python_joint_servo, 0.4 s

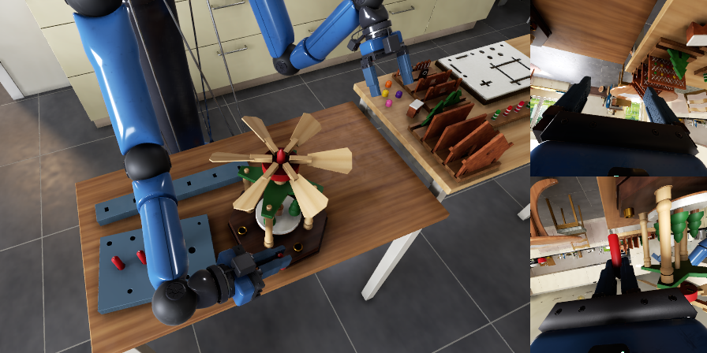R joints 29 33 63 75 -102 -87, 629 -278 855, 30 91 -27, -95 31 0, 14. L joints 12 17 130 23 -106 -18, 564 232 949, 65 -25 -72, 36 93 0, 94. Torso joints 537. Base. Camera 806 -520 1512, -41 45 -79, 75 66 -1
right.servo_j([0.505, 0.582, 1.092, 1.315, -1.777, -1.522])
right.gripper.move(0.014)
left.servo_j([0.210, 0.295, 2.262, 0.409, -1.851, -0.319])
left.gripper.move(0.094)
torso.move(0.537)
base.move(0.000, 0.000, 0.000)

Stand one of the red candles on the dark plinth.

right.servo_j([0.347, 0.629, 1.035, 1.160, -1.890, -1.612])
right.gripper.move(0.000)
